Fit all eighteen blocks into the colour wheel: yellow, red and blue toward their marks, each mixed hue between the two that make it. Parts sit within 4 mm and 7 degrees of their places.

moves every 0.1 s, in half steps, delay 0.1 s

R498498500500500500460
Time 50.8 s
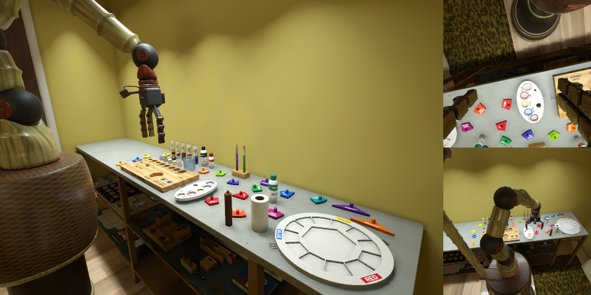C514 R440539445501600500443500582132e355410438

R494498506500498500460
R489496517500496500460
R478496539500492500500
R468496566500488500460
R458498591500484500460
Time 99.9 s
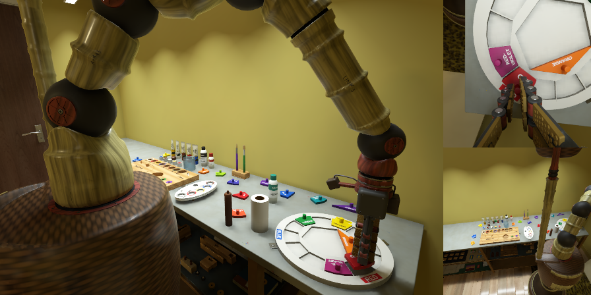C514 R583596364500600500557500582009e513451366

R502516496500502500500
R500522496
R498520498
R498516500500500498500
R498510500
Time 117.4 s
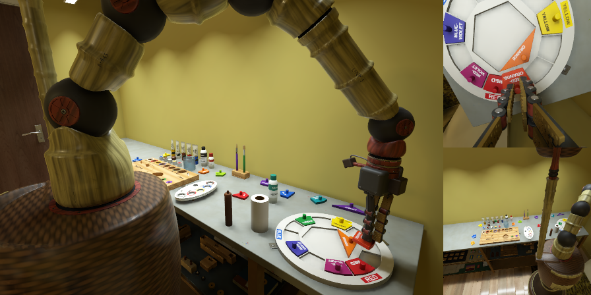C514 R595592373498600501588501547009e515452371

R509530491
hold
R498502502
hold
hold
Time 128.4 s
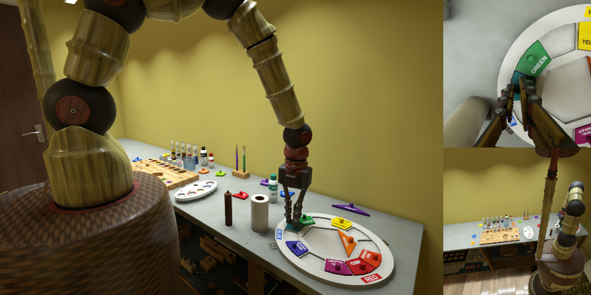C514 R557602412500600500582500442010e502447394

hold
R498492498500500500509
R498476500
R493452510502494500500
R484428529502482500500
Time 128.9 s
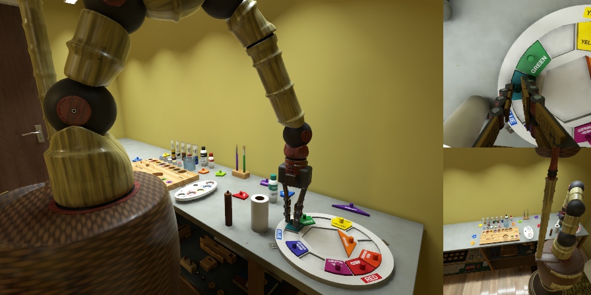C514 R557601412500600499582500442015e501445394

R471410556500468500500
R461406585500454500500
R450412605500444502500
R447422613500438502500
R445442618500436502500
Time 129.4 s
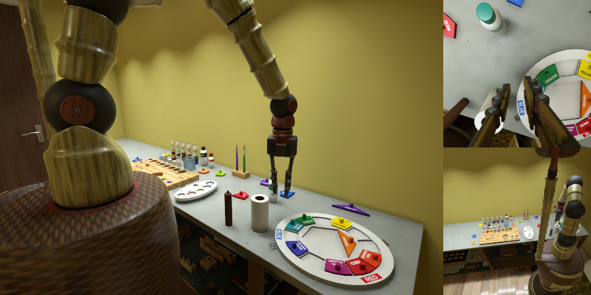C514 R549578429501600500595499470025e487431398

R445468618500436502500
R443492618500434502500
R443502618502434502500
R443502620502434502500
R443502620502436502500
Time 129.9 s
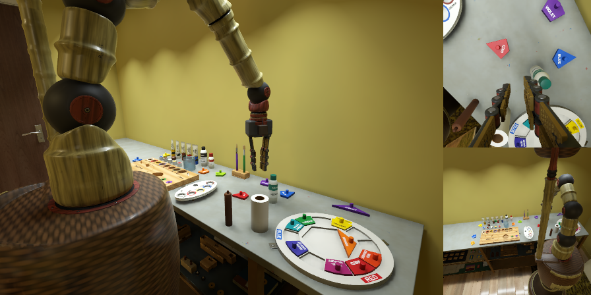C514 R535570460501600499596499526024e477429411

R441504620502436502500
R443502618502434502500
R443502618502434502500
R443504620502434502500
R443510620502436502500
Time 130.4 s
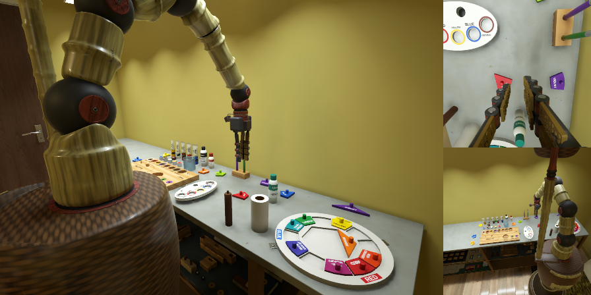C514 R521570491501600499567500574025e471434427

R443522620502436502500
R443544618502436502500
R443572618502434500500
R445592612502438500500
R450600599502446502500
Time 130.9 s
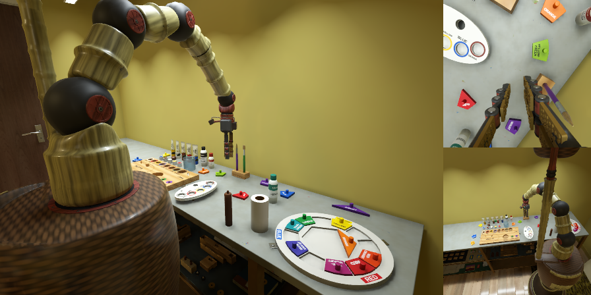C514 R508575519500600499522501598025e467449447

R463586576504458502500
R475566548504470500500
R486540525504482500500
R495520508
hold
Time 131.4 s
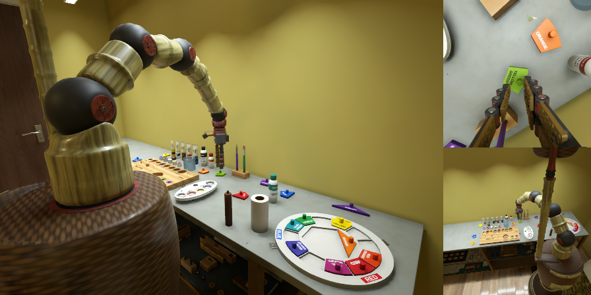C514 R498596540500600499483501599025e464468460

R500502496
hold
hold
R498512498
R496524498
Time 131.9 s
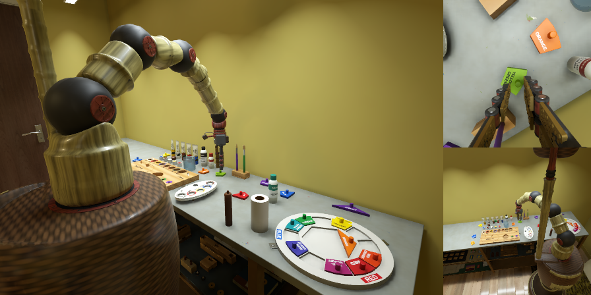C514 R498597541500600500481500598025e464469461

R496532496
R498526496500500500476
R498516496
hold
hold
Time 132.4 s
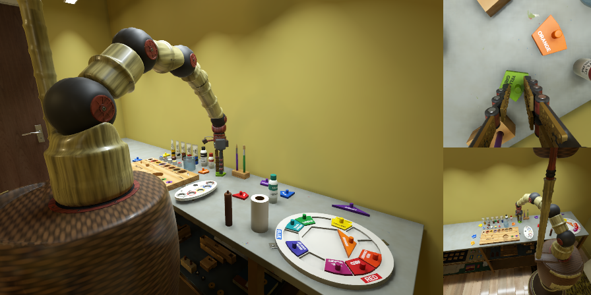C514 R497603541500600499481501598025e465473462

hold
hold
hold
hold
R500498498
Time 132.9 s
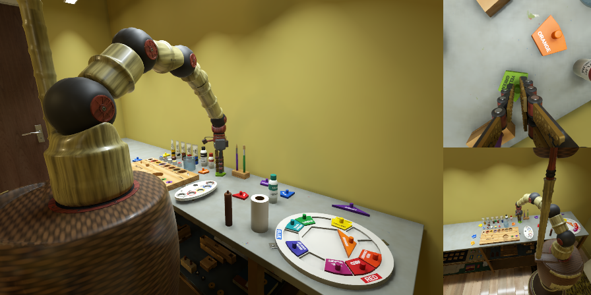C514 R497603541500600500481500598010e465473462

R500484496
R502464494
R511434483
R524414464
R542404439
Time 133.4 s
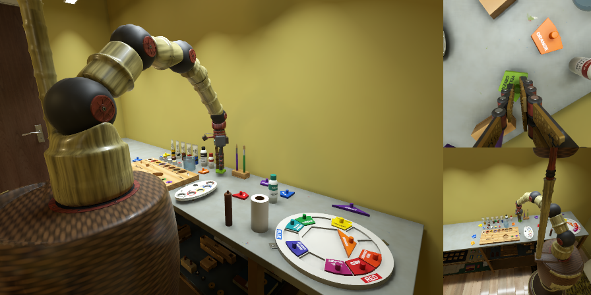C514 R498596540500600500481500598009e465467460

R557404418
R570406401
R578412393
R579436389498502500500
R579462389
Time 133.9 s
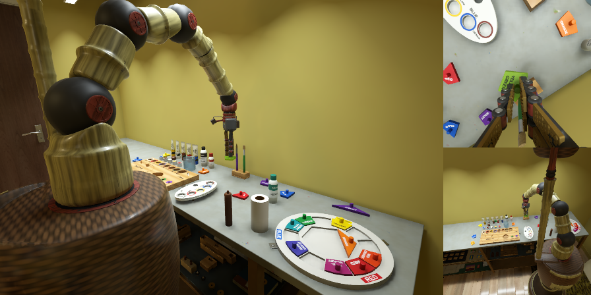C514 R513572520500600501481499598009e469445443

R579486387
R579496387
R579502387
R579500389
R577502389
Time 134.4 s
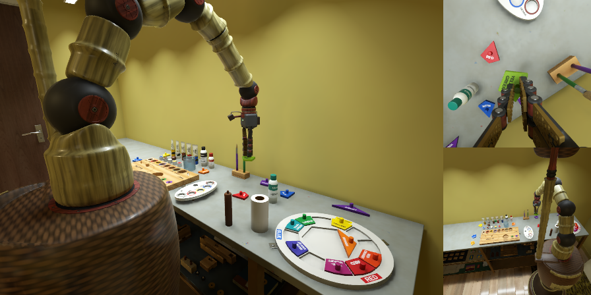C514 R531567494500600500482499598009e477437427

R577500389
R577502387
R579500389
R579500389
R579504391
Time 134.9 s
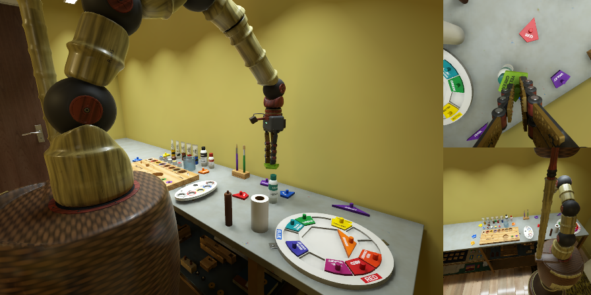C514 R551567466500600500482500598009e487435413

R579522391
R577544389
R575570389500502500500
R574588395
R565598410
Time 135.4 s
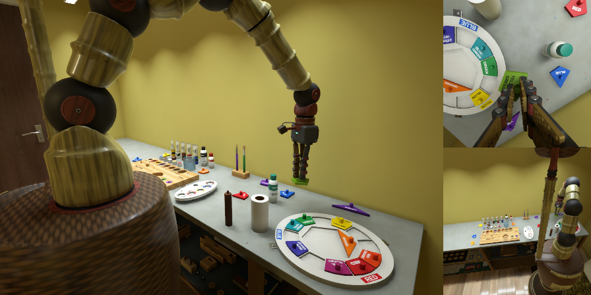C514 R573575435499600500483500598009e500440401

R550596429
R529576454
R514554475
R505526490
hold
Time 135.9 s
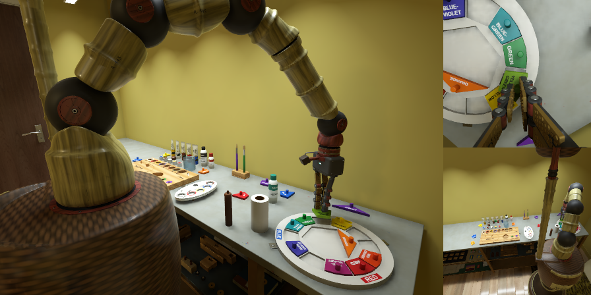C514 R585595420499600500483500599009e512455396

hold
hold
hold
hold
R496510498502500498500
R494518496502502498500
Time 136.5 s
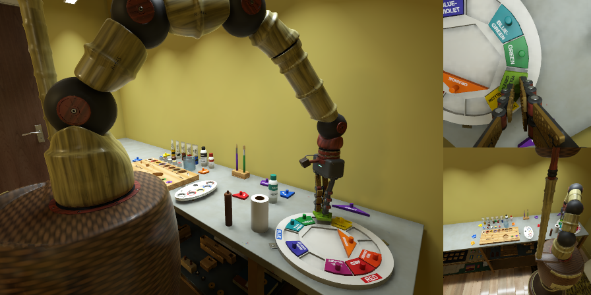C514 R585596419500600500483500599009e513455396

R494522496
R500518498
R500516498
R500512498
hold
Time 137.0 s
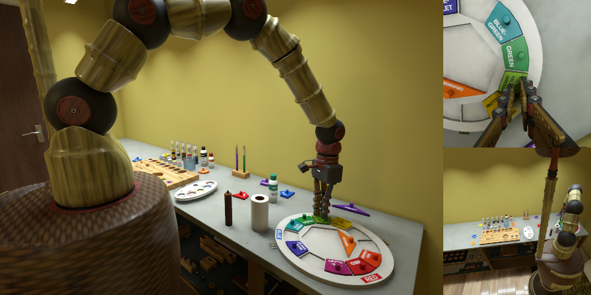C514 R584600419500600501484500599009e514458396

hold
hold
hold
R498504496500500500510
R498504496500500500506
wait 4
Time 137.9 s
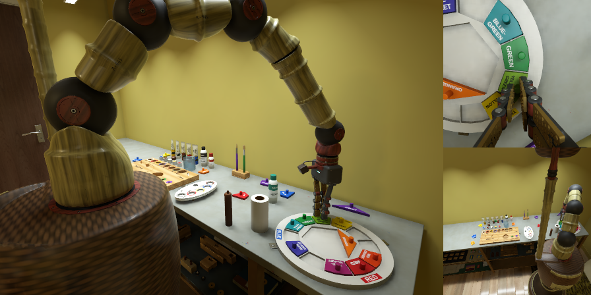C514 R584601419501600500484500599011e514458396

R500500498
hold
R500490498500500500509
R498474500
R489448511502494500500
R474424528502486500500
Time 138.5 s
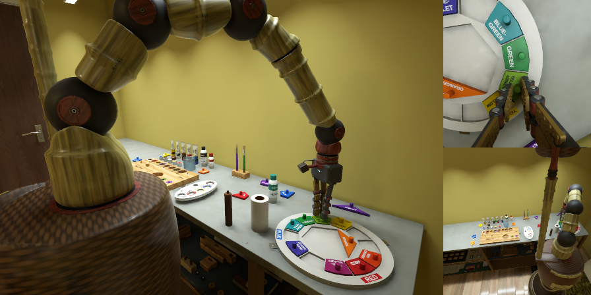C514 R584599419501600500484500599015e513457396

R455408551500476500500
R436404574498466500500
R421410591498458500500
R414424599500454500500
R412448600500452502500
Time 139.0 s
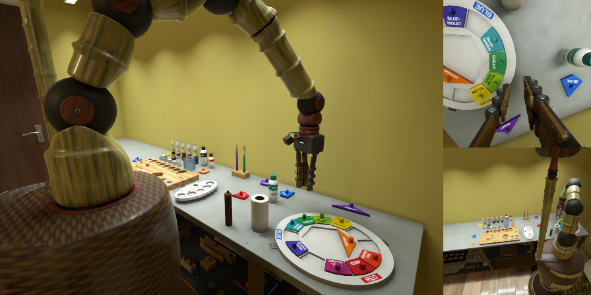C514 R572577435502600500461500592024e499440401

R412476600500452502500
R412494602500452502500
R410502602500452502500
R412500602500452502500
R410502602500452502500
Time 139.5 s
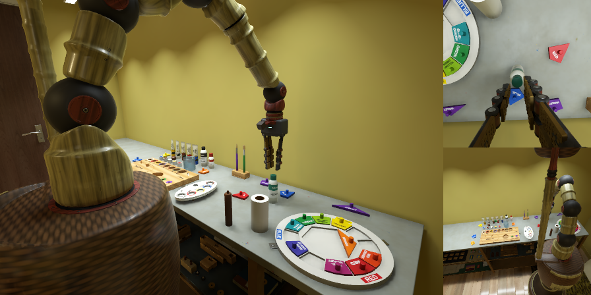C514 R549570461502600500427501568024e485433413

R410502602502452502500
R412502602502452502500
R412502600502452502500
R412502602500452502500
R412502602500452502500
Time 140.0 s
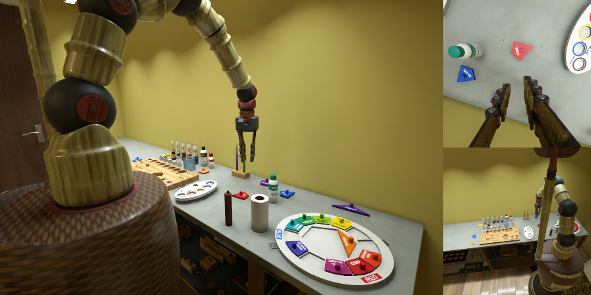C514 R527570488501600500405501532024e474434426

R412500604502452502500
R412502600502454502500
R412502600502454502500
R412508600502452502500
R412518602502452502500
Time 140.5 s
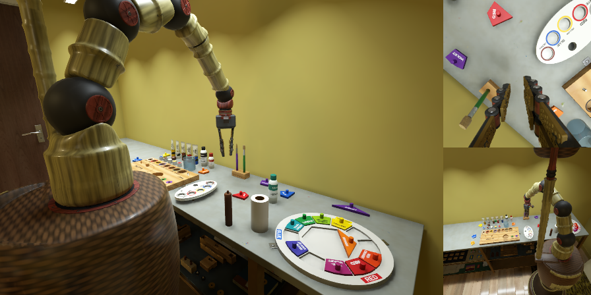C514 R504570515501600499400501490024e464440440

R412540600500452502500
R412566602502454502500
R416590593502456502500
R425598585502460500500
R442590566502468500500
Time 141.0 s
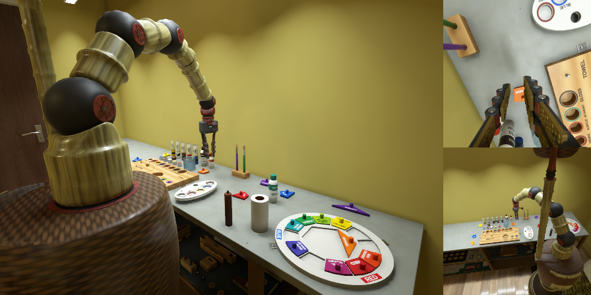C514 R482582542500600499413499451024e455457458

R461568543504478500500
R479540521504488502500
R494516506
hold
hold
